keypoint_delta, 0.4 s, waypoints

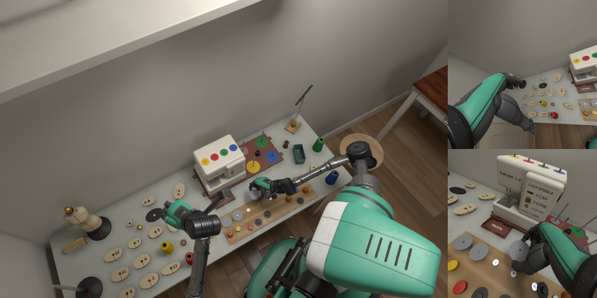R 103 1405 511, -34 91 -23, -59 -1 81, 30, tips 15 14 125, 15 75 125, 6 44 66, -10 40 59, -21 41 53. L -145 890 249, 0 100 0, 79 0 -62, 96, tips 15 12 123, 21 -106 124, 4 -106 125, -13 -107 122, -28 -104 102. Base. Camera 1507, -3 88 48, 100 4 0

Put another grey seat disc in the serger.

R531450575482500520506501501t500510499i501491499m500501497r500501499l500501498 L500500500 B500500500
